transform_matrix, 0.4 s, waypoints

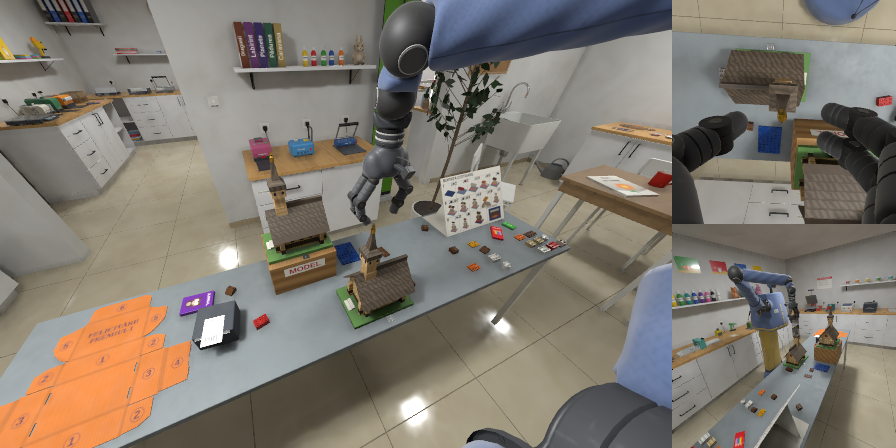R 590 -245 432, 1 0 -100, -16 99 -1, 68, tips 0 -46 174, 15 44 175, -15 44 175. Base. Camera 141 -26 764, 77 -18 -61, -23 -97 0
matrix: -0.987 -0.163 0.009 0.590 -0.163 0.987 -0.005 -0.245 -0.008 -0.006 -1.000 0.432; gripper: 0.068; thumb: 0.000 -0.046 0.174; index: 0.015 0.044 0.175; middle: -0.015 0.044 0.175
base: 0.000 0.000 0.000

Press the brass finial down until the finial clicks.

matrix: -0.987 -0.163 0.005 0.504 -0.163 0.987 -0.006 -0.244 -0.004 -0.007 -1.000 0.441
